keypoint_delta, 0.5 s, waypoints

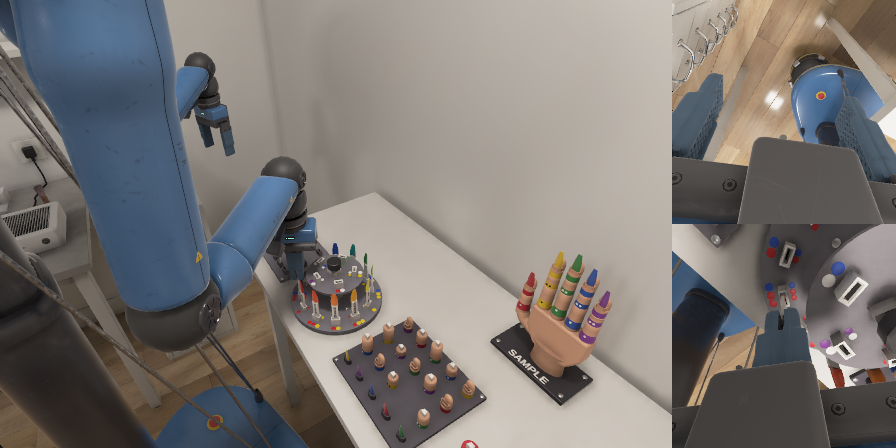R -109 550 607, 0 100 0, 100 0 -1, 2. L -370 461 1068, 0 100 0, 76 0 -65, 94. Base. Camera 634, -3 58 81, 100 5 0

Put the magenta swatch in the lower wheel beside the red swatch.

R501507500504501499495501499 L500500500503500497496500503 B500500500
